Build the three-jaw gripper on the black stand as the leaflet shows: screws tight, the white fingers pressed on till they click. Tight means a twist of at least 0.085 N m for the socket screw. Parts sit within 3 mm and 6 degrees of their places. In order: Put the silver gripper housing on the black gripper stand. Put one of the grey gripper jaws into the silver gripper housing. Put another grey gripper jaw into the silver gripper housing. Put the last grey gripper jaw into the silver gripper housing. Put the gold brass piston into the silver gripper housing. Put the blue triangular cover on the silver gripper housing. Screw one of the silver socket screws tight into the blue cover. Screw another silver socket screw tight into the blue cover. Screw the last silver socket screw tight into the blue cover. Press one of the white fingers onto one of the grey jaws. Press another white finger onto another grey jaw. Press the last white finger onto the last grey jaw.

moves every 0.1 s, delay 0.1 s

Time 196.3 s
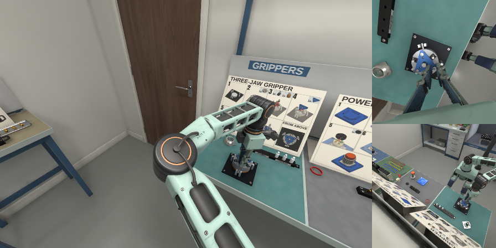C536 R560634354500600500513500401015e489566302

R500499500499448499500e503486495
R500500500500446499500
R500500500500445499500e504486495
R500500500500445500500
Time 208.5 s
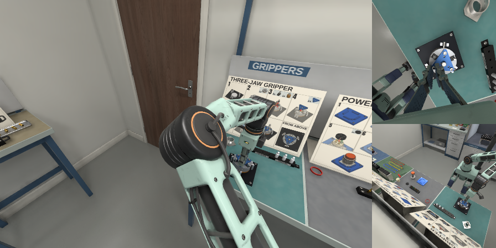C536 R560635354499600499574501567009e497547295

R499499502501554500500e489519506
R499500502501554500500
R499500502501554500500
R500500502501553500500e491518505
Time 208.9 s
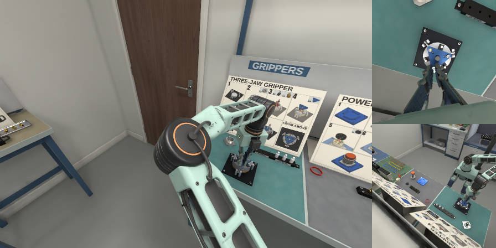C536 R560635354500600499600500492009e493555298

R500500502501554500500
R500500502501554500500
R500500501501554500500e494518505
R500500501501554500500
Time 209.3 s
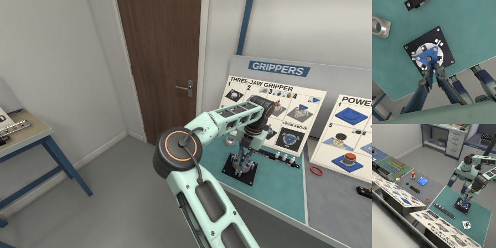C536 R560635354500600499563500423009e490562301

R500500501501555500500
R501499501501554500500e497516505
R501499501501554500500
R501500500501554500500
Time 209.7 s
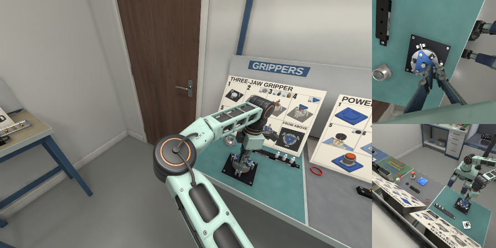C536 R560635354500600500488500401009e489569303

R501500500501554500500e498515504
R501499500501553500500
R500500500501553500500
R500500499501554500500e499512503
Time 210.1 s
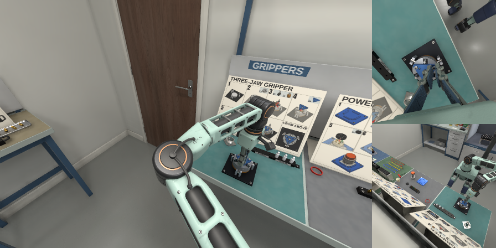C536 R560635354500600500420500440009e488575304

R500500499501553500500
R500500499500554500500
R500500499500553501500e502510504
R500500499501550501500
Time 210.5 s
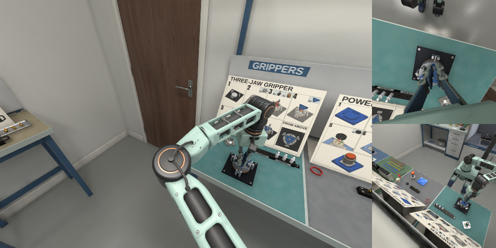C536 R560635354500600500401500517009e488579305

R500500499501543500500
R500500500500529500500e501506502
R500500500500513500500
hold
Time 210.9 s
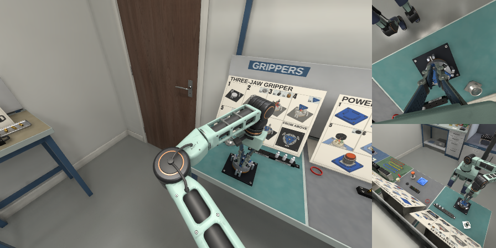C536 R561635354500600500430500571009e488582307

hold
R500500500500499500514
R500500500500500500506
R500500500500500500500
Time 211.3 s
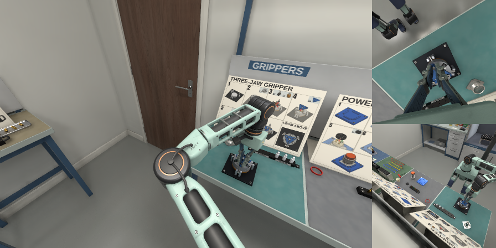C536 R561635354500600500431500573012e488583307

hold
R500500500500497500500
R500500500500485500500
R500500500499471500500
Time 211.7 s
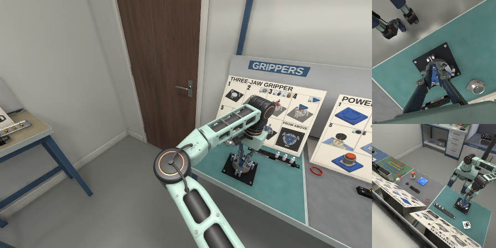C536 R561635354500600500430500572015e488583307

R500500500499459500500e500484496
R500500500500451500500e499477493
R499499500500447500500
R500499500499446499500
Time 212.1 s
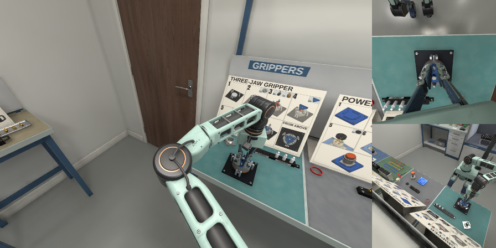C536 R561635354500600500403500522015e488576305

R500500501499446499500
R500500500499447499500e501489496
R499499501500446499500
R499499501500446500500
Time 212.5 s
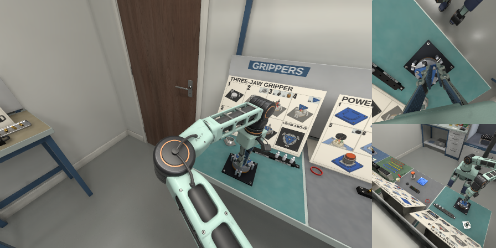C536 R560635354500600500416500445015e489569303

R500500500499447500500e503486496
R501500500499447499500
R500500501500447499500e503486495
R500499500500447499500
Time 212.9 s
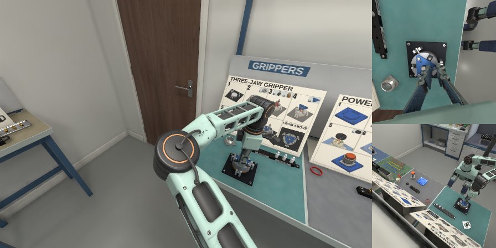C536 R560635354500600500483500402015e490563301

R500499500499447499500
R500500500499445500500e506484495
R500500500499447500500
R500500500500447499500
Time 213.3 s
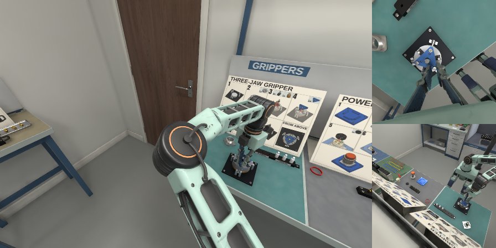C536 R560635354500600500559500420015e492556299

R500499500500446499500e508483493
R500499500499446500500
R500500500499447500500
R500500500500446499500
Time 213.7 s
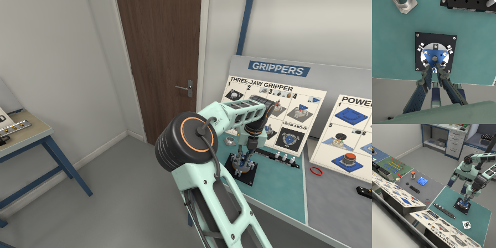C536 R560635354500600500599500487015e496548296

R500500500500447499500e508488494
R500500500499446500500e507491496
R499500502499446500500
R500500500499446500500
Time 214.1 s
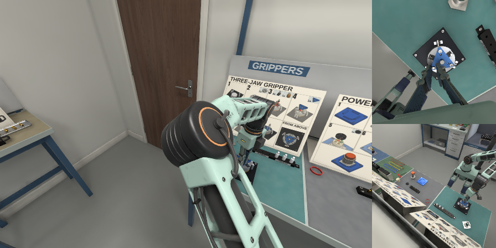C536 R560635354500600500578500563015e501542293

R501499500500447499500e515484492
R500500500500446499500
R500500500499447500500
R500500501499448500500
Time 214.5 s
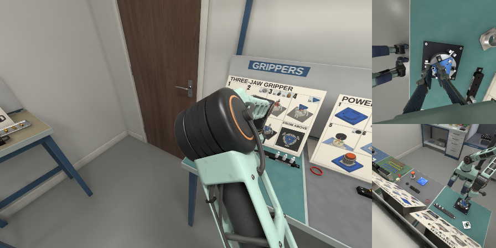C536 R560634354501600500507500600015e507535290

R500500501500453500500
R500500499500464500500
R500500499500479500500
R500500500
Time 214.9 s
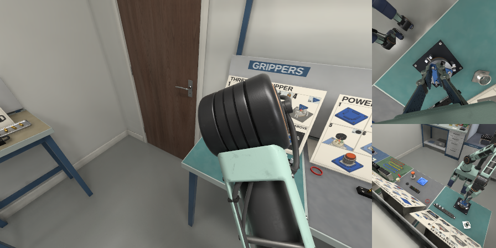C536 R560634354500600500443500582015e515530287

hold
R500500500500500500485
R500500500
hold
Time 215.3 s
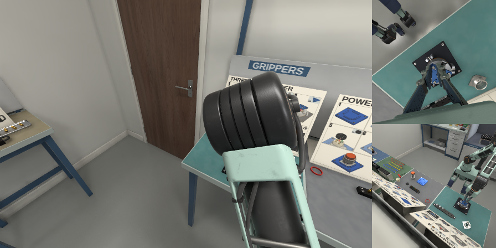C536 R560634354500600500438500578013e515529287

hold
R499500501500503500500
R499500501500515500500
R499500501500529500500
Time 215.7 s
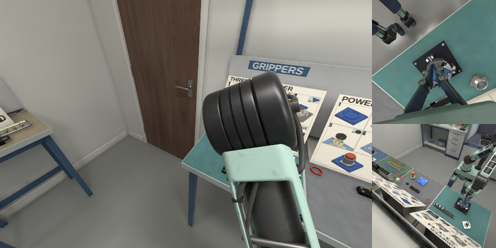C536 R560634354500600500439500579009e515529287

R499500501501542501500
R499500501501551501500e482512506
R499499501501554500500
R499499502501553500500
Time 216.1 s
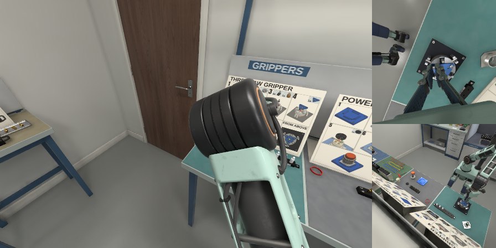C536 R560635354500600500493500600009e510533289

R499499502501553500500
R499499502501554500500e482518507
R499499503501554500500
R499499503502554500500
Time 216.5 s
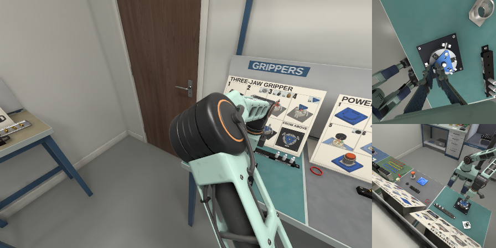C536 R560635354500600499566501575009e503539292

R499500503502554500500e484518507
R499500503501554500500
R500500503501554500500
R500500502501554500500
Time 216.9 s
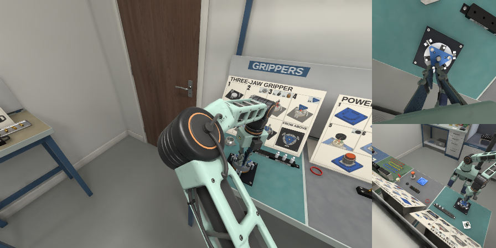C536 R560635354500600499600500503008e497547296

R500500502501555500500e489520506
R500500502501555500500
R500500502501554499500
R501500502501555500500e491519506
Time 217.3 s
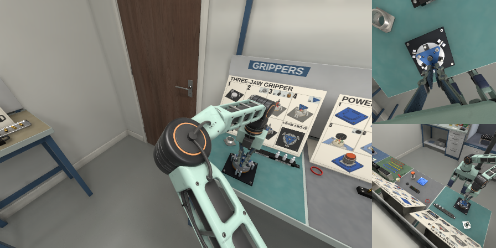C536 R560634354499600500572500430008e493554298

R501500501501554500500
R501500501501555500500
R501500501501554500500e494518505
R501500501501554500500
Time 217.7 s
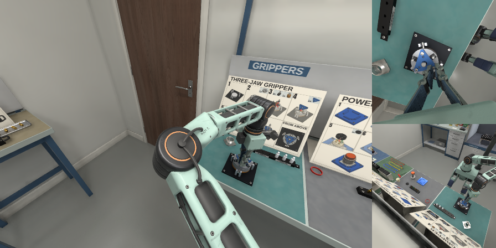C536 R560635354500600500498500400008e490562301

R501500500501555500500
R501500500501555500500e497516505
R501500500500554500500
R501500500500553500500
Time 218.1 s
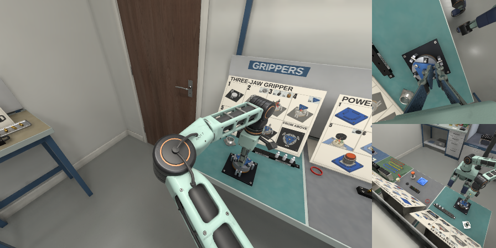C536 R560635354500600501426500433008e488569303

R501500499501553500500e498514504
R501500499501554500500
R500500499500554500500
R500500500500552500500e500514504
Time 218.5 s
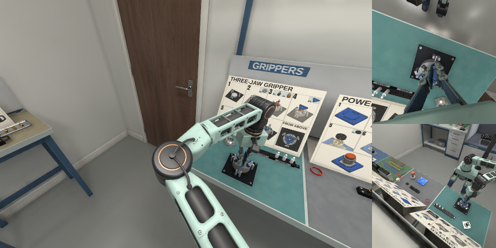C536 R561635354500600501400500507008e488575304

R500500499501545500500
R500500499501536500500
R500500500500521500500
R500500500500507501500
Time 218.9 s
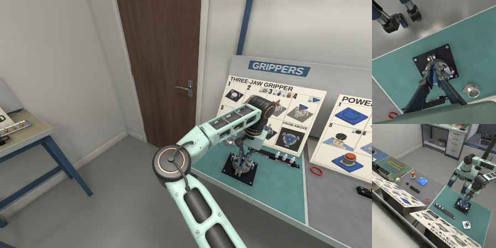C536 R561635354501600500427500568008e488579305

hold
R500500500500500500500
hold
hold
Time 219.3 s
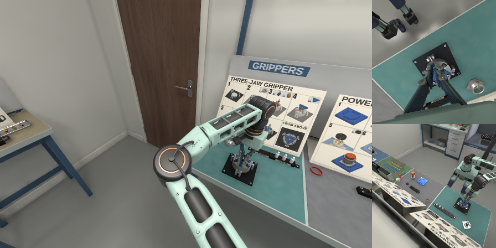C536 R561635354500600500431500573008e488579306

R500500500500500500515
R500500500500500500507
hold
R500501500
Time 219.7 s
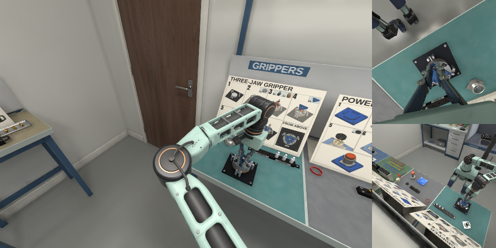C536 R561635354500600500432500573015e488579306

R500500500500498500500
R500500500500485500500
R500500500500471500500e500496499
R499500500499459500500
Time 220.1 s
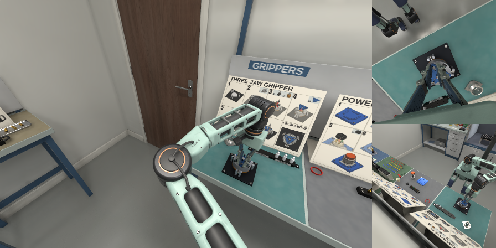C536 R561635354500600500425500566015e488578305

R499500500499451499500
R500499500500448500500e500491497
R500499500499446500500
R500500501499445499500
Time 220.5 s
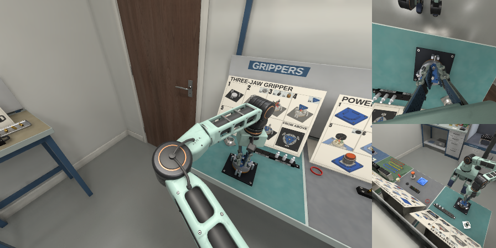C536 R561635354500600500400500503015e488575304

R499500501500445499500
R499500500500446500500e501488496
R500500500499447500500
R501500500499447499500
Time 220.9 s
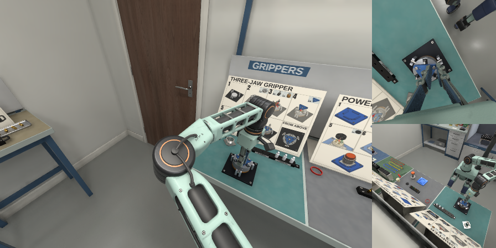C536 R560635354500600500430500429015e489569303

R500499501500447499500
R500499500500446499500e503486495
R500499500499447499500
R500500501499447499500
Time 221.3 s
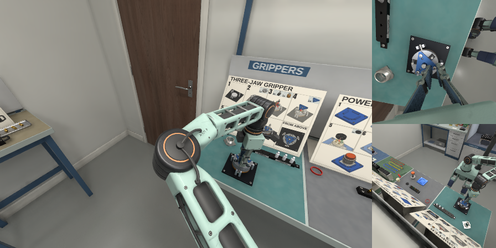C536 R560635354500600500503500400015e490562301

R500500500499446500500
R500500500500446500500e506484494
R500499500500447499500
R500500500499447499500
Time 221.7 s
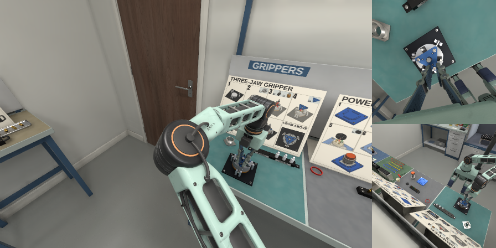C536 R560635354500600500574500433015e493555298

R500499500499446500500
R500500500500447500500e509484494
R500500500500447499500
R500500500500447499500
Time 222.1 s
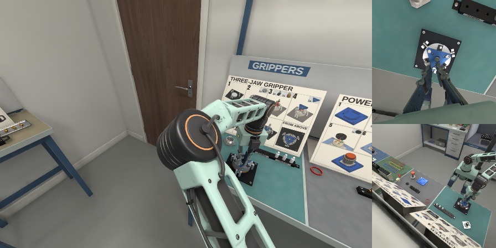C536 R560635354500600500600500508015e497547295

R501499500499446500500
R499499502499445500500
R499500501500447499500e513486493
R500500500500448500500
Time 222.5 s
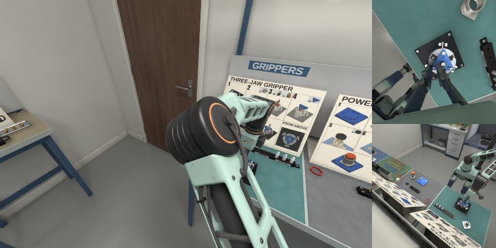C536 R560635354500600500563500578015e503539292

R500500500499446500500
R501500501500446499500
R499500501500447500500e514488494
R500500500499455500500
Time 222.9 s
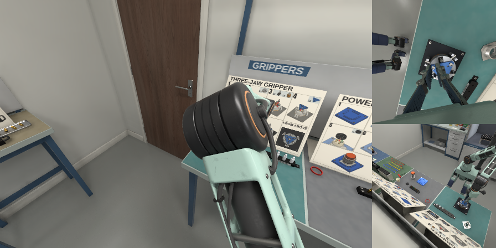C536 R560634354500600500487500599015e510533289

R500500500499465499500
R500499500500480500500
R500500499500493500500
R500500500500499500500
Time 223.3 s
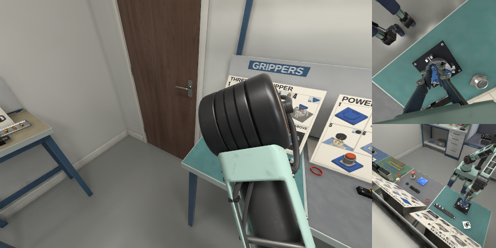C536 R560634354500600500439500579015e514530287

R500500500500500500485
hold
hold
hold
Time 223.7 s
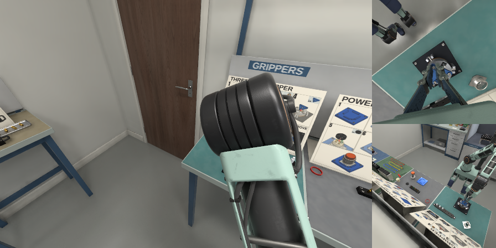C536 R560634354500600500438500578009e515530287

R499500501500503500500
R499500501501515500500
R499500501501528500500
R499500501501541501500
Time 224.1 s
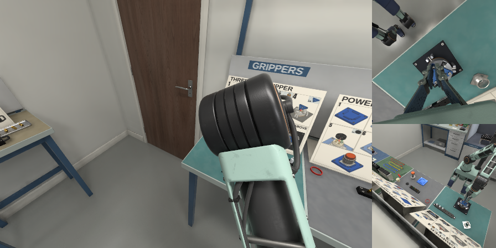C536 R560634354500600500445500584008e514530288

R499500501501549501500e483513507
R499500501501554500500
R499500502501553500500
R499500502501554500500
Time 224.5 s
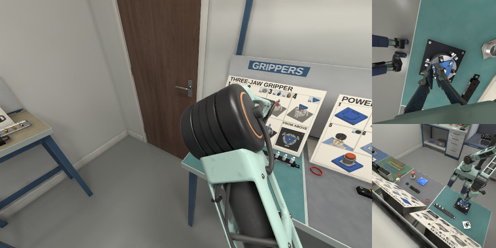C536 R560635354500600500511500599008e508535290

R499500502501554500500e482518507
R499500502501553500500
R499499503501553500500
R499499503502554500500e485518507
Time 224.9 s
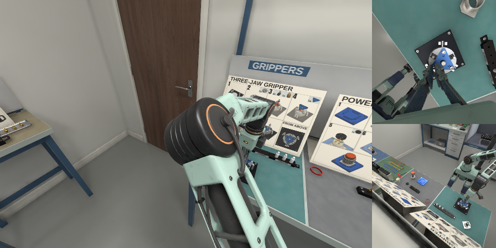C536 R560634353500600499579501562008e501542293

R499500503502554500500
R500500503501554500500
R500500503501554500500e488520507
R500500502501555499500
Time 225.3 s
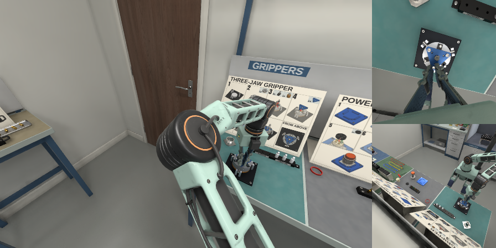C536 R560635354499600500599501487009e496549296

R500500501501553499500
R500500500501545500500
R500500500501537501500e495514505
R499500500500521500500
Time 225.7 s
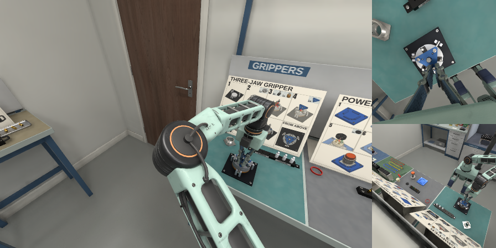C536 R560635354500600500563500422008e492556298

hold
R499500501500501500500
hold
R499500500500501501500
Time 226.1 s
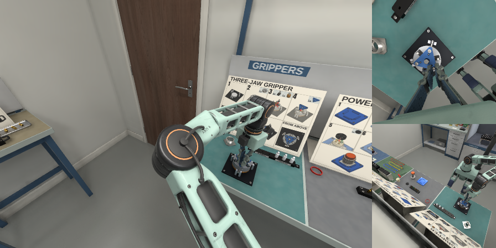C536 R560635354501600500547500412008e491559299

R499500500500506501500
R499500500500512500500
R499500500500517500500
R500500501501521500500
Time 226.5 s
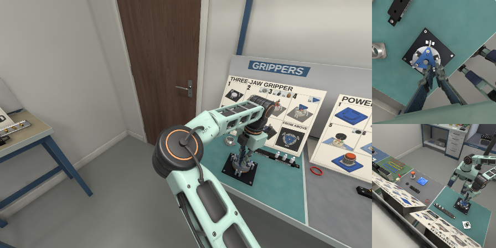C536 R560635354501600500536500407008e491559300

R500500501501519501500
R500500501500515500500
R500500501500508500500
R500500501500503500500
